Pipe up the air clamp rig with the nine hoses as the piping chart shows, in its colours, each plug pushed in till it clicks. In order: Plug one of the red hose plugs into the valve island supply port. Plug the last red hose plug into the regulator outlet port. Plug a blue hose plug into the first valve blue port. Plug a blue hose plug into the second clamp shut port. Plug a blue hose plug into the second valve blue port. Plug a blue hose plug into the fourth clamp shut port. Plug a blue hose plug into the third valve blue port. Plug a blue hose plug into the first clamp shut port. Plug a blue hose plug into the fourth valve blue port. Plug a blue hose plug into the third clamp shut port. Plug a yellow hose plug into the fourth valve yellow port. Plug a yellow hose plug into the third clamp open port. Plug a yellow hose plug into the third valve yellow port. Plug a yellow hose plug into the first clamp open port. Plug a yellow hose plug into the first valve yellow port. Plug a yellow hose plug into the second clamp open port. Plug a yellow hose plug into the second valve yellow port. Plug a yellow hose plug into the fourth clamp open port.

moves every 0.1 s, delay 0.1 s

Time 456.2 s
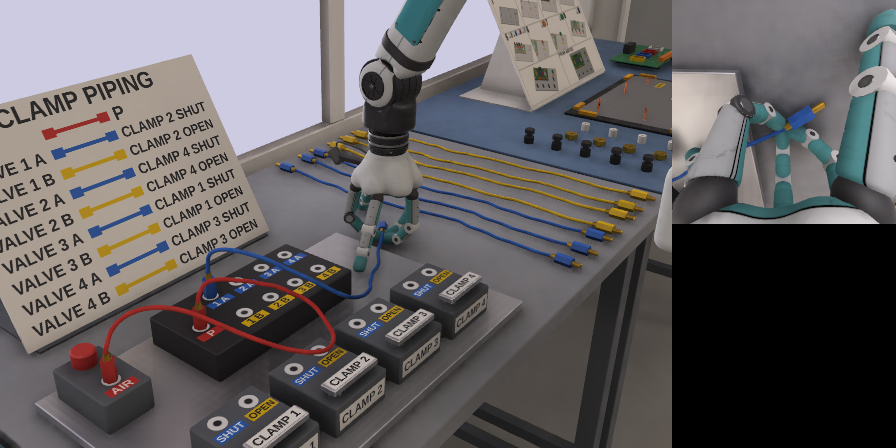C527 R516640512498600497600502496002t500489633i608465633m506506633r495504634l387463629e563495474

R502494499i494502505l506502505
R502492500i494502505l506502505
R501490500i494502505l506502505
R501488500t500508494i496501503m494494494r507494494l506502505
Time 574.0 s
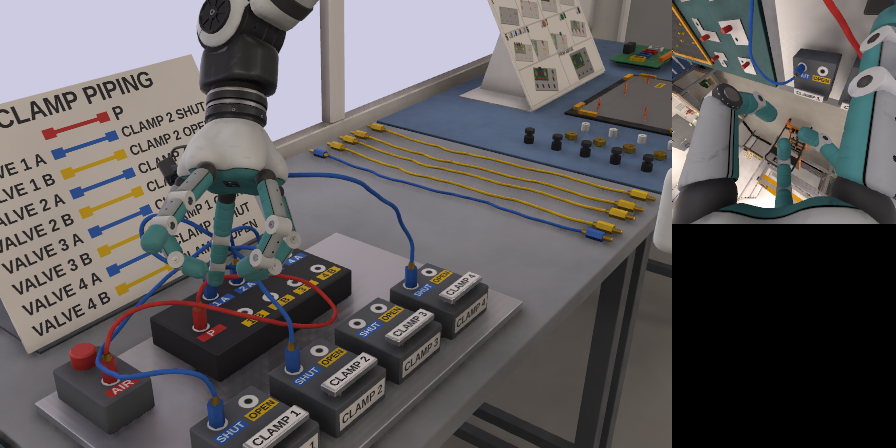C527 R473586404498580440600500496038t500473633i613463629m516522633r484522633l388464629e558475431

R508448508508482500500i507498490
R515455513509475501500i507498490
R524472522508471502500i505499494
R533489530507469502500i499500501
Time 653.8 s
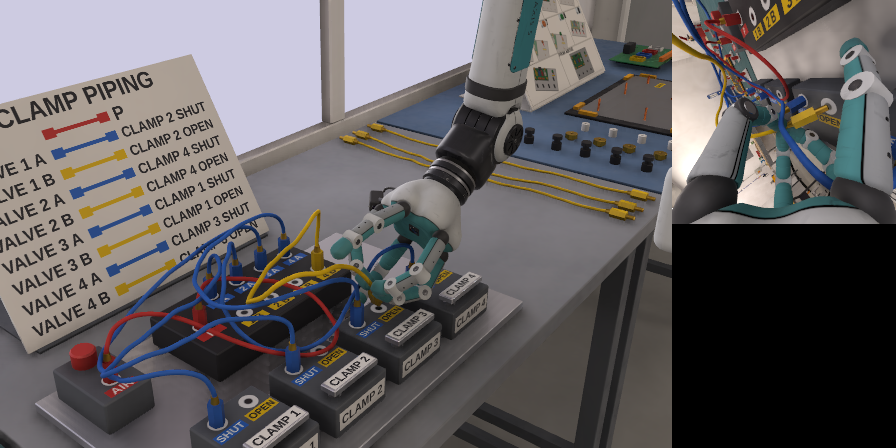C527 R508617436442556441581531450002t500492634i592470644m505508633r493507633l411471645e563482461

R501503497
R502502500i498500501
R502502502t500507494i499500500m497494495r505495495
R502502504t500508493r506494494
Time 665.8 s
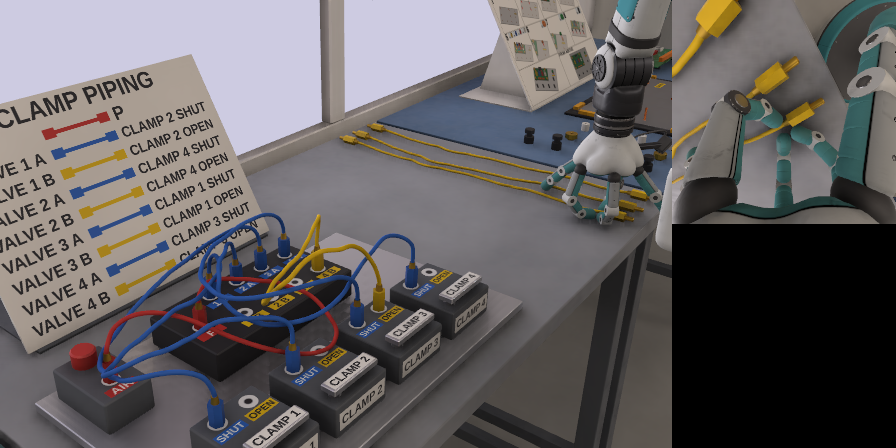C527 R605641533500600500437500423013t500486632i610464631m509512632r491511632l388464629e611484494

Rt500504501m498497501r503497501
Rt500504501m498497501r503497501
Rt500505500m497496500r503496500
Rt500501500m499500500r504496500
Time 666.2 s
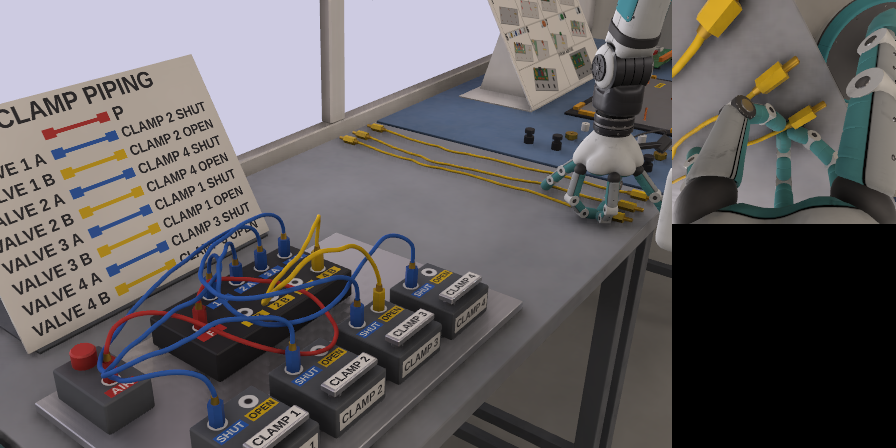C527 R605641533500600500437500423006t500490633i610464632m507509633r493509633l388464629e611484494

Rt500500499m500500499r504495501
Rt500505497m497496497r503497497l501500501
R501502499t500509493i499500501m495493494r505495494l504501504
Rt500513490i496501504m492490492r507493491l506502505
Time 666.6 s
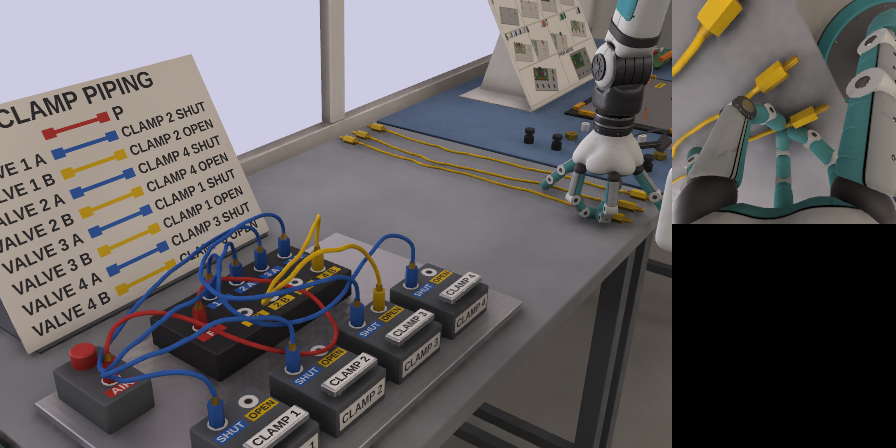C527 R605641533500600500437500423004t500490633i610464632m506508633r494506633l388464629e611484494

R501501499i493502505m494491492l506502505
R501498499i493502506l506502505
R501494499i494502505l506502505
R501491499t500509493i494502504m495493494r506493494l506502505
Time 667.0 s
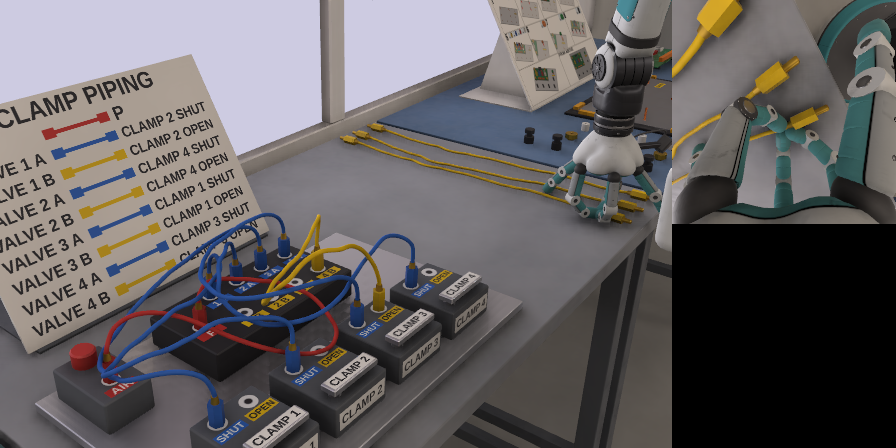C527 R605640533500600500437500423002t500492632i603466637m505508632r494507633l394465635e611483493

R500489498t500506495m497495496r504496496l506502504
R500488498t500505496i498501501m498496497l506502504
R500488499r504496496l506502504
R501491500l507502504
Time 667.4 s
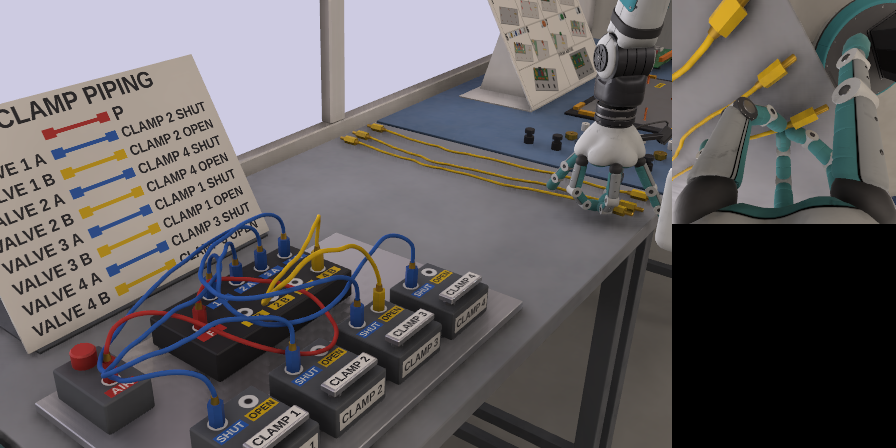C527 R605636533500600500437500423003t500491633i595469643m505508632r494507633l401468640e612480491

R501494500
R501496499
R500498499l503501501
Rl503501501
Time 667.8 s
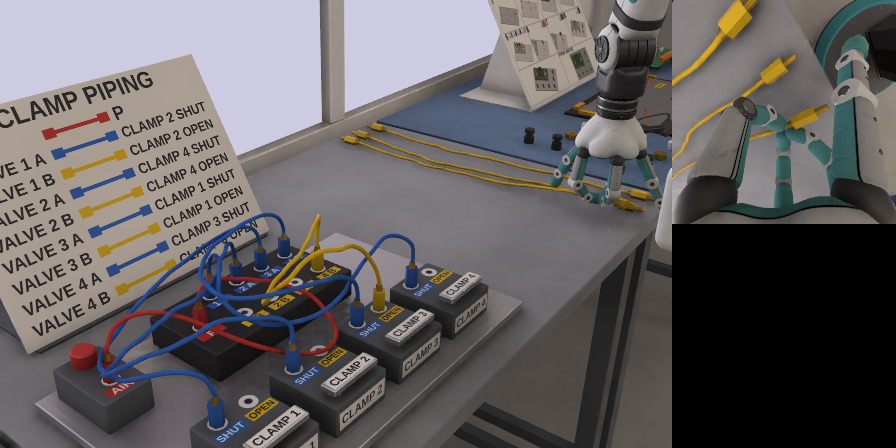C527 R605634533500600500437500423003t500491633i595469643m505508632r494507633l407470643e612479490

Rl503501501
R500497498l502501501
R498488495500503501500
R494477492500508501500
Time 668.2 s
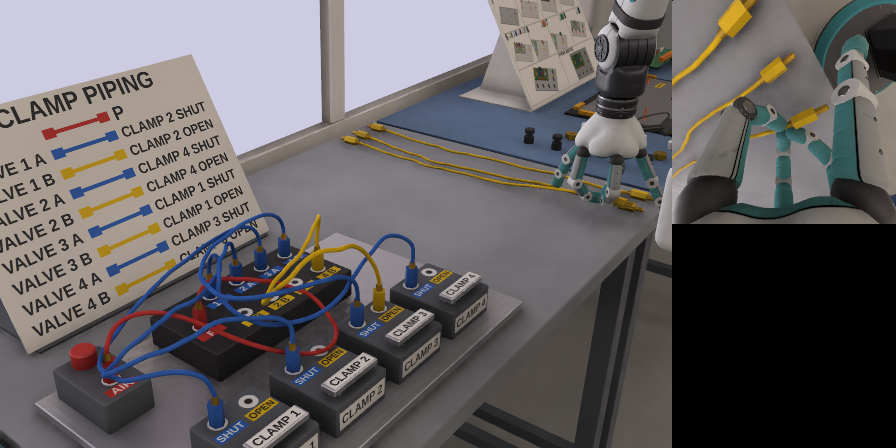C527 R605632533500600500435500424003t500491633i595469643m505508632r494507633l411471645e612477488

R489465486500512500500
R485458481500515500500
R480457476500517501500t500506496m497495497
R477460472501518501500t500507495m497495496r505495495
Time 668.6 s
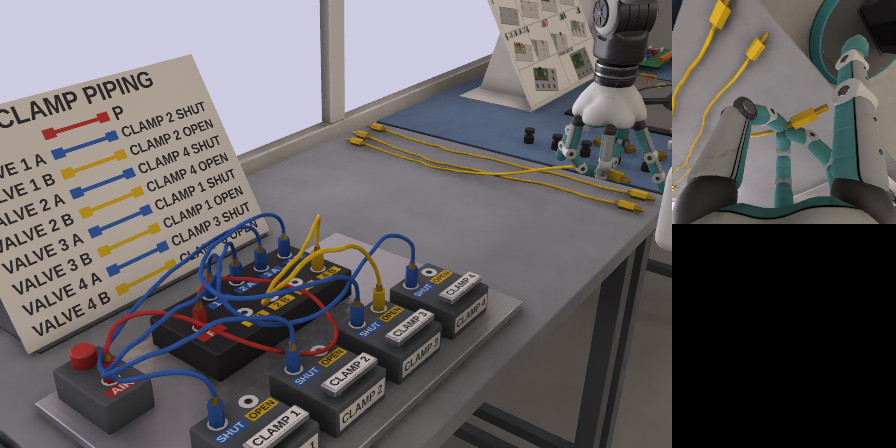C527 R598615525499600501420500440003t500491633i595469643m505508632r494507633l411471645e610464474

R475463470501518501500t500508494m496494495
R473465468500517501500t500509493m495493494r506493494
R472465468501517501500t500510492m495492493r506493493
R473466468501517501500t500511491m494491492r507492492
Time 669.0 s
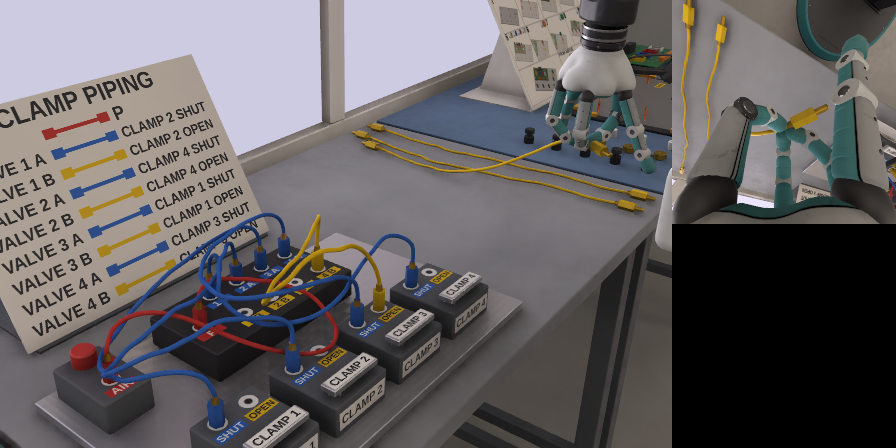C527 R586599511499600504407500464002t500492633i595469643m505508632r494507633l411471645e610454454

R473466468500517501500
R473466468500517501500
R473466468501517501500
R473466468501517501500
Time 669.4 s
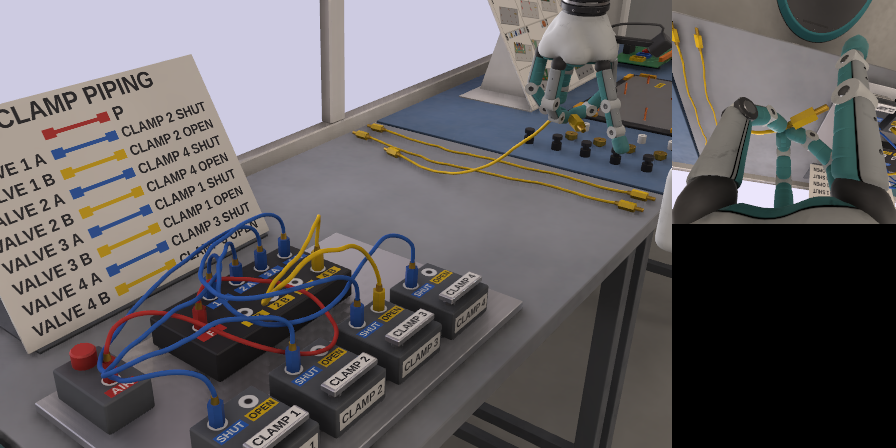C527 R574584497499600506401500489002t500492633i595469643m505508632r494507633l411471645e615448434

R472466468501517500500
R472468469501517500500
R473477470503519500500
R474488470505522500500
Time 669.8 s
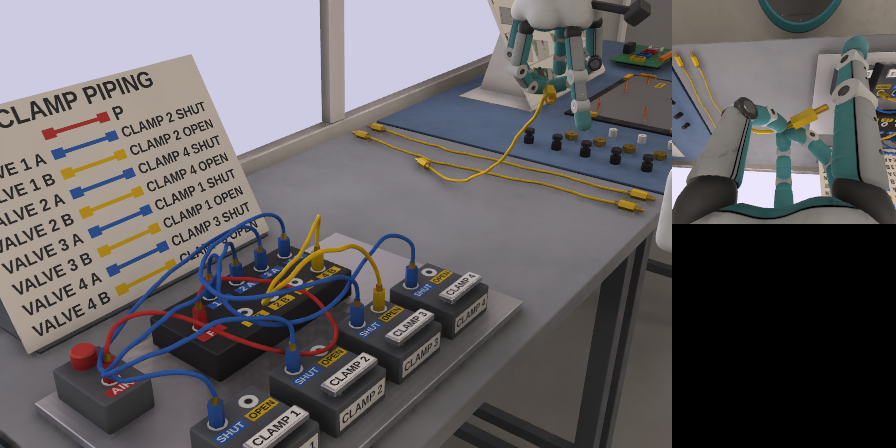C527 R562571482502599510401500517002t500492633i595469643m505508632r494507633l411471645e622447423

R479509477508521498500
R486530486510519497500
R491543492510518496500
R494548495510517495500
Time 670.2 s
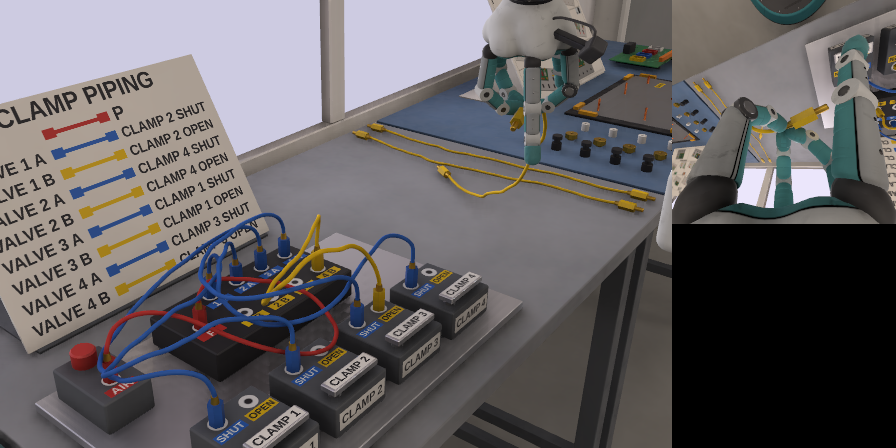C527 R555582475512597523411500546002t500492633i595469643m505508632r494507633l411471645e611448429

R495551496510515495500
R496551496508512495500
R498549496505508497500
R498545497503504499500
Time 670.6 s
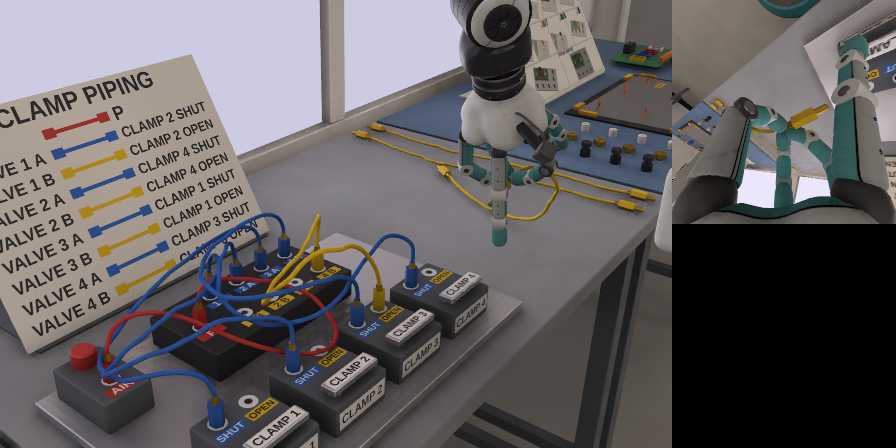C527 R553604473525592531421500561002t500492633i595469643m505508632r494507633l411471645e584457437

R499538497
R500529497
R500519498
R501511499t500510492m495492493r506493493
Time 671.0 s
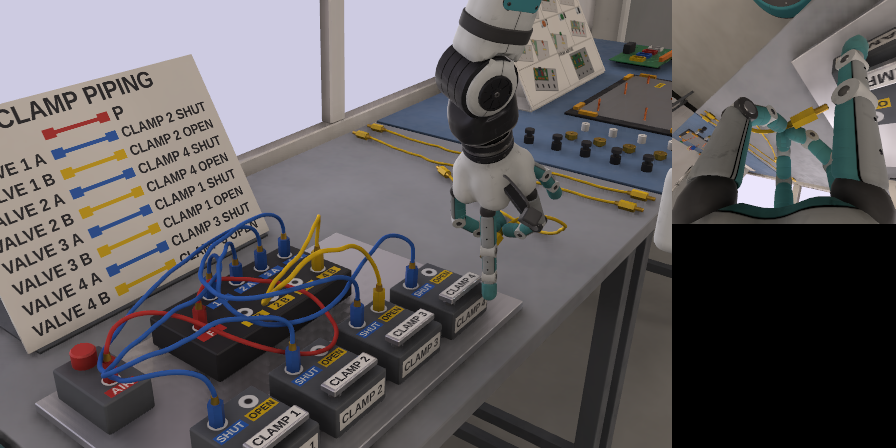C527 R552618472525591532422500562002t500492633i595469643m505508632r494507633l411471645e571466441

R501505500t500507495m496495496r504495496l501500500
Rt500505496m497496497r503496496
hold
R502499500
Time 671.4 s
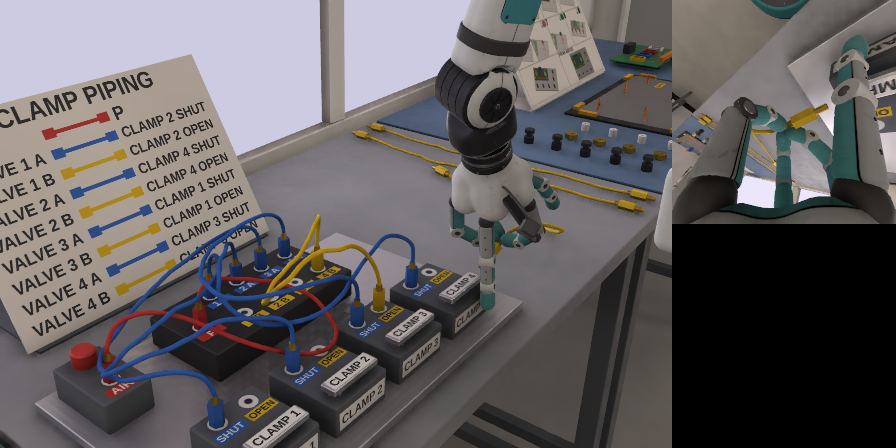C527 R552620472525591532422500562002t500491633i595469643m505508633r494507633l412471645e570467441

Rl499500500
R500501498
R499505494500501500500
R498507492
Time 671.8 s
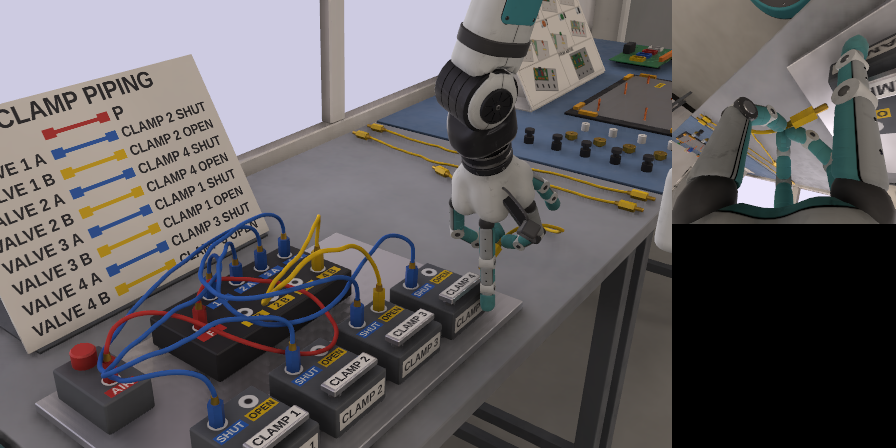C527 R552621471525591532422500563003t500491633i595469643m506508633r494507633l411471645e569468440

R498505494
R499503496
R500501498
R499498498
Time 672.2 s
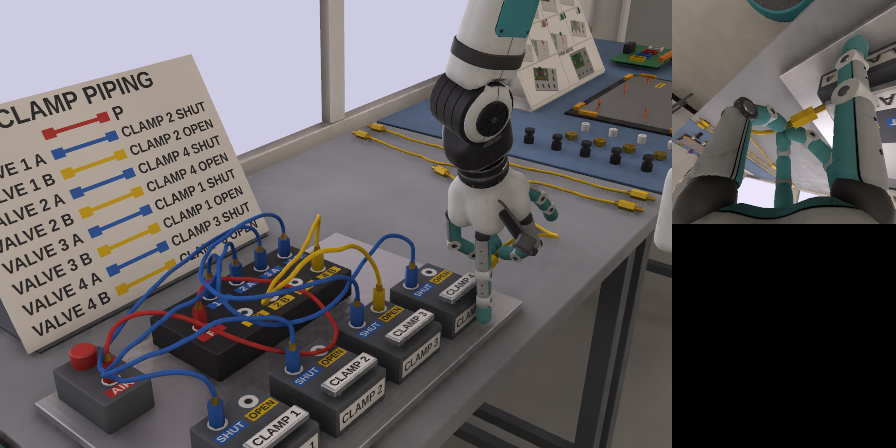C527 R551623469525591532422500563003t500491633i595469643m505508633r494507633l411471645e567469440

R498494498
R497492496t500506495m497495496r504495496
R497492495t500507494m496494495r505495495
R497492495t500506495m497496496r504496496
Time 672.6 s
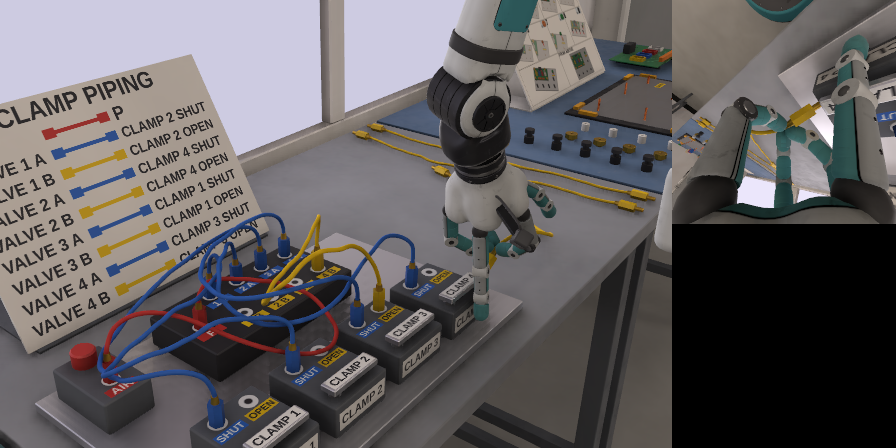C527 R550620467525591532422500563002t500491633i595469643m506508633r494507633l411471645e568467438

R496493495t500507495m496495496r504495496
R495493495t500506495m497495496r504496496l501500500
R495493494t500507495m496495496r504495496
R495495494l499500500
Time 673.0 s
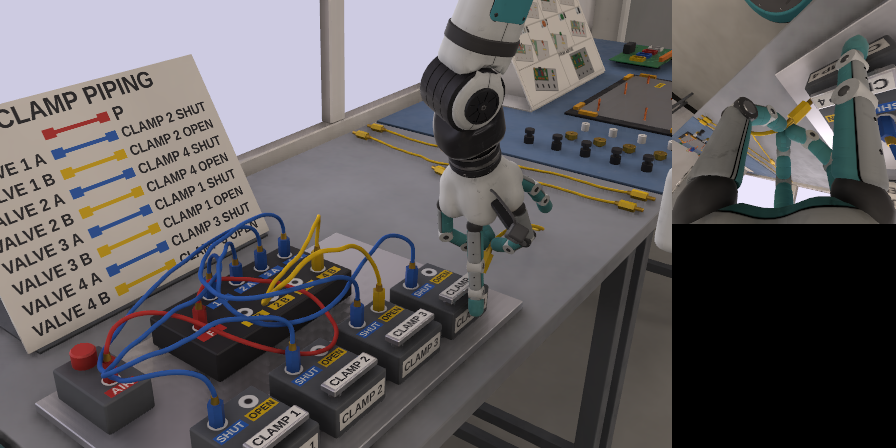C527 R547617465525591532422500563002t500491633i595469643m506508633r494507633l412471645e570466436

R495496494t500504497i507497495m498497498r503497498l495498498
R494497494499500500500t500505496i509497493m498496497r503497497l492497496
R495498494i510497493l492497495
R498498497t500506495m497495496r504496496l493498496
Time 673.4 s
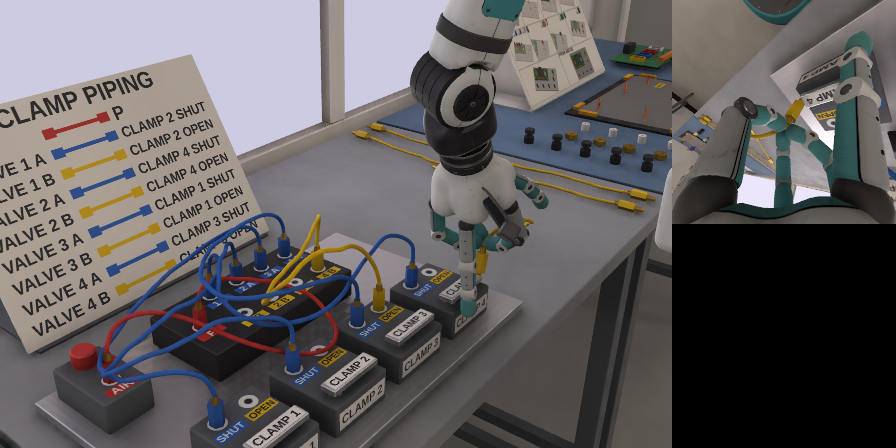C527 R545616463526591532422500563003t500491634i599468641m505508633r494507633l405469642e569466434

R504496504t500507495
R507496507t500507494r505495495l498500499
R505497504t500508494m497494495l501500500
Rt500508493i502499499l502501501
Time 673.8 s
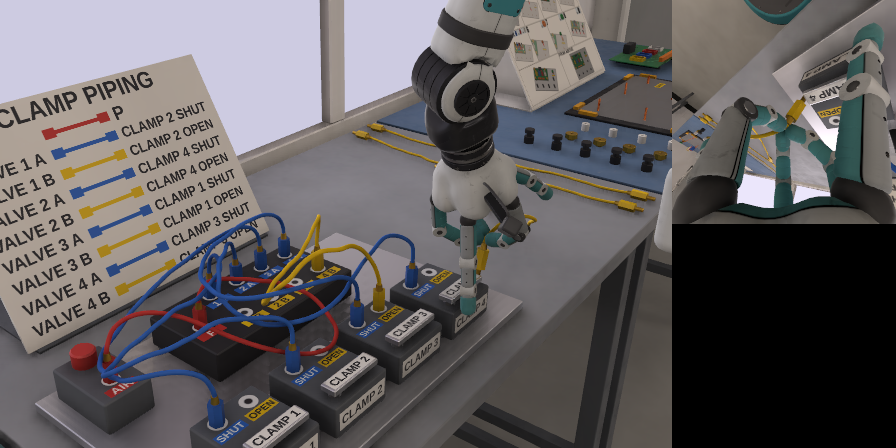C527 R546615464526591531422500563003t500492633i603467638m505508633r493507633l401468640e571465435

R501499500m496493494r506494494
Ri499500500l503501502
Rt500506495i497501502m497495496r504496496l505502503
R501494500i494502504l506502503
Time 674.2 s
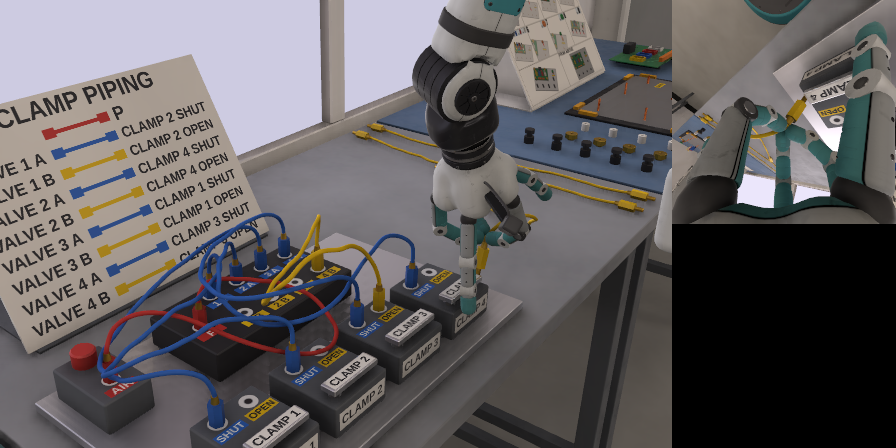C527 R546615464526591531422500563002t500492633i602467638m505508633r493507633l404469642e571465435

R501483500i494502504l506502503
R499474501501499500500i494502504
R494468501501496500500t500504497m498496498r504497497l502500501
R484467501502493499500i499500500m498497498l497499499
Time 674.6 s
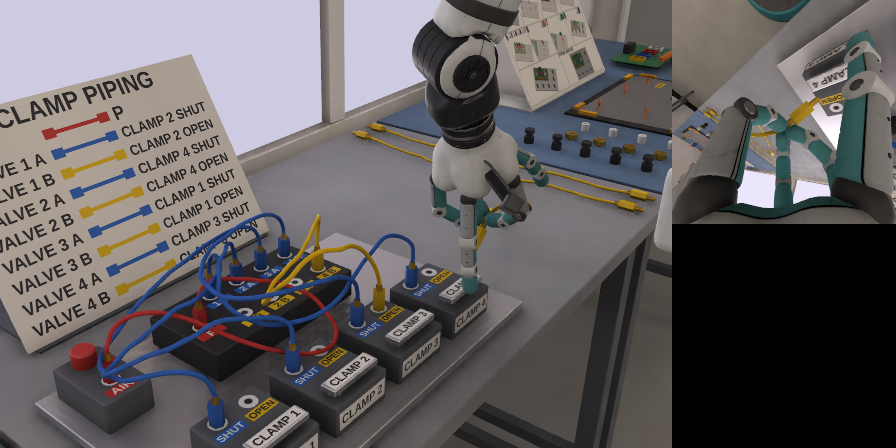C527 R544605464525591533420500560003t500492633i596469642m505508633r493507633l410471644e579459433

R472471502503489498500i502499498l495498498
R462475502504484497500l494498497
R456478502505481497500l496499497
R453479501505481498500l497499498
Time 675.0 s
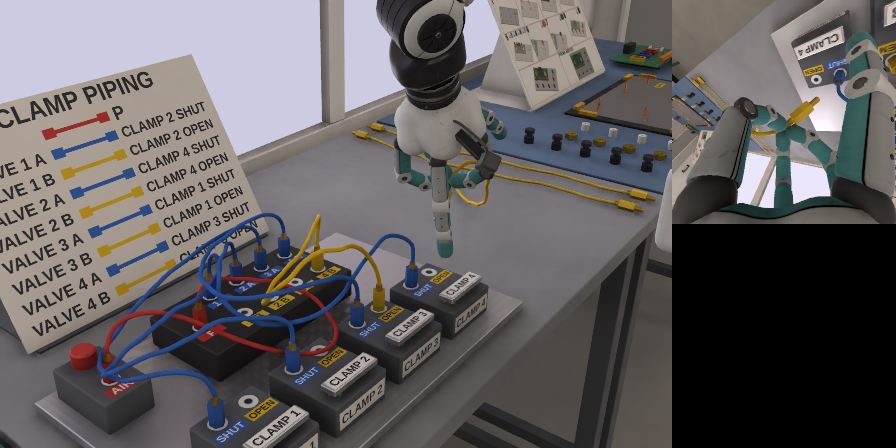C527 R528593465519588543409500541003t500491634i597468641m505508633r493507633l404469642e579459429

R452479502505480498500i502500499l497499498
R452478502506480499500i503499498l496499498
R452479502506480500500i504499498l496499498
R452480502506479500500i504499498l496499498
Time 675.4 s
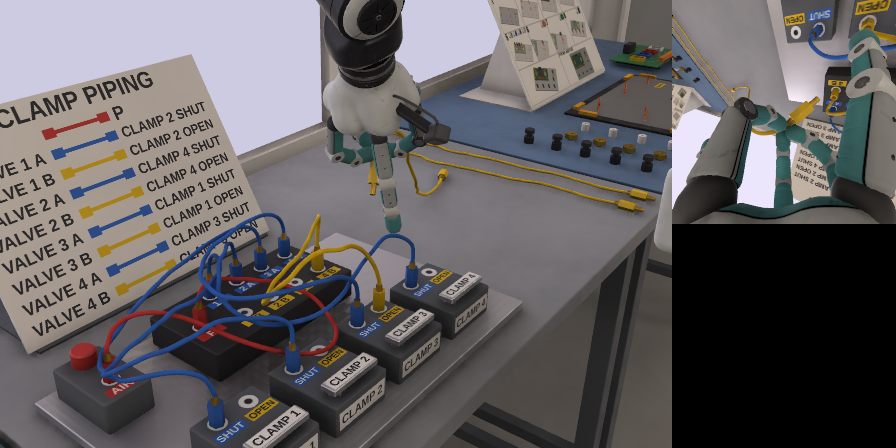C527 R505584466506584554401500512003t500491634i600467639m505508633r493507633l400468639e575461427

R452484501506479500500i503499498l497499498
R457497501505482501500l498499498
R467518501504486501500i502499498
R480534501503491501500l498499499
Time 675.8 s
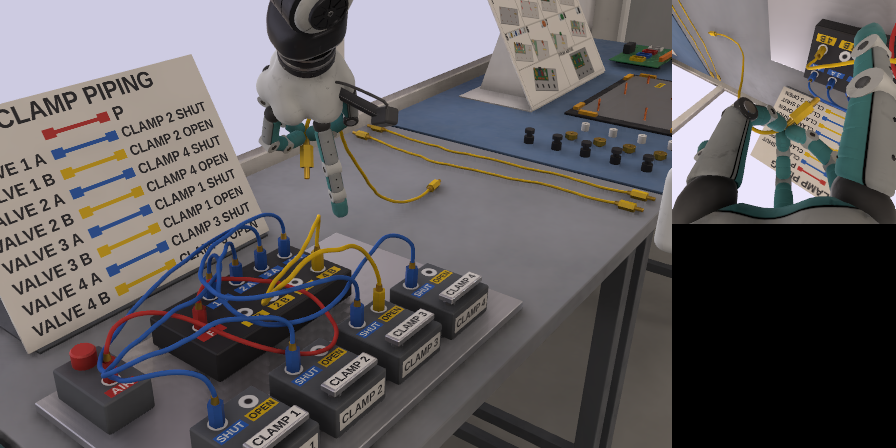C527 R486584466491580560401501485003t500491634i603467637m505508633r493507633l397467637e568466425

R492541501501496501500
R500542500
R503542500500499501500l498499498
R503537500l497499497
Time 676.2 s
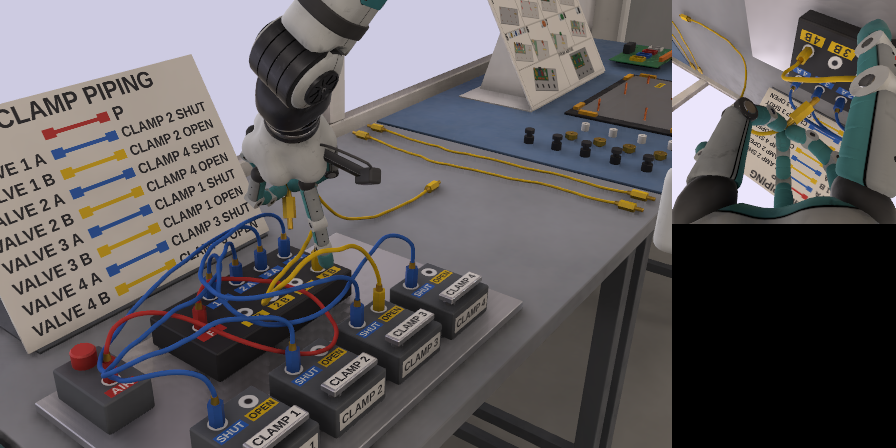C527 R483603467489579561402501481003t500491634i604466636m505508633r493507633l395466636e557476426

R502528500
R502519500
R502512500i499501501l497499497
R502506500i497501502l498499498
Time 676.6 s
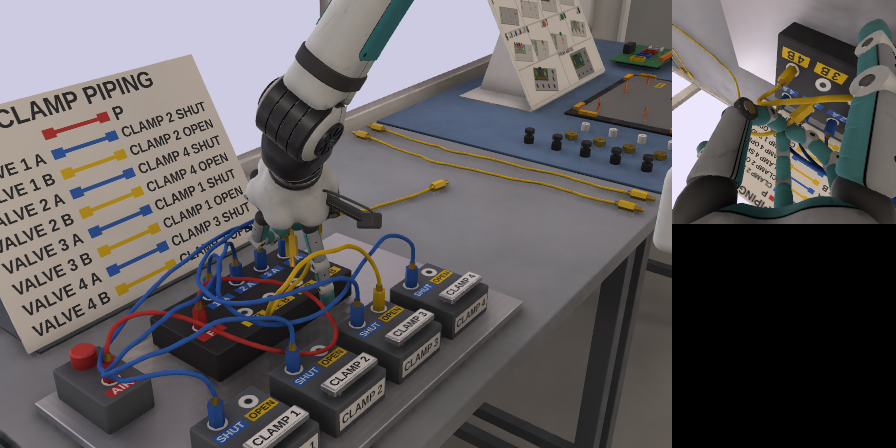C527 R483612466488579561402500481003t500491634i604466636m505508633r493507633l396466637e552481426

R502502501i496502503
Ri496501503l498499498
Ri497501502
Rl497499498
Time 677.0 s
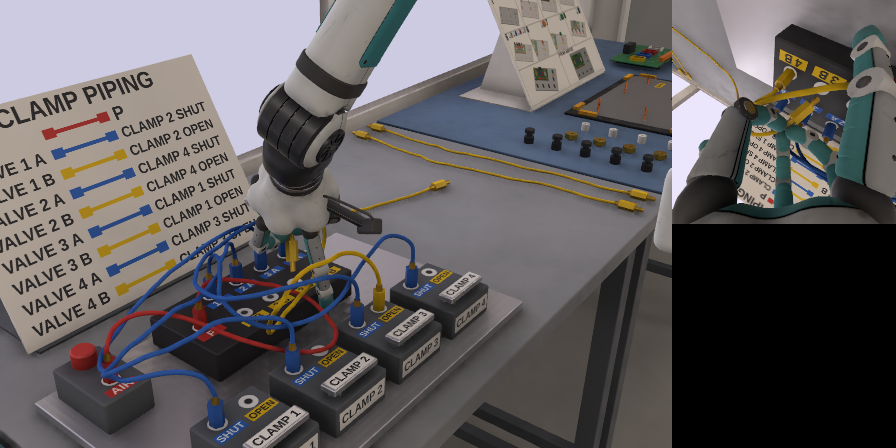C527 R483613467488579560402500480003t500491634i600467639m505508633r493507633l399467639e552482426

hold
Ri499500501
hold
R502499501
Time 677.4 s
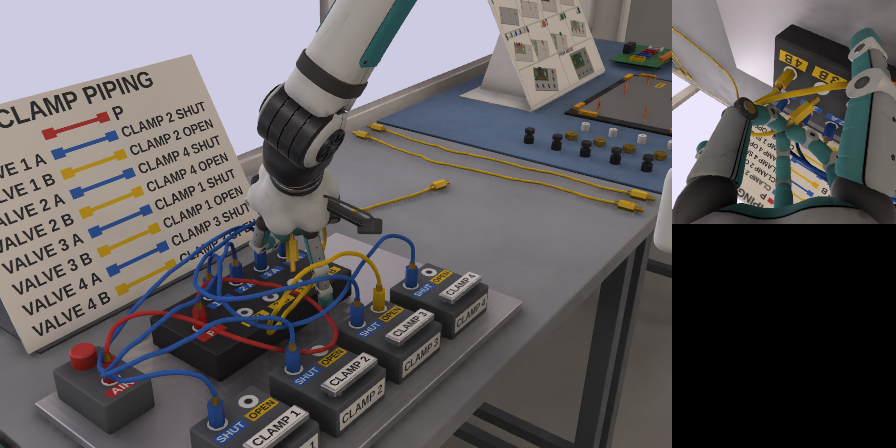C527 R483613467488579560402500480003t500491634i599468640m505508633r493507633l396466637e552482426

hold
hold
Ri500500499
hold
R504502499
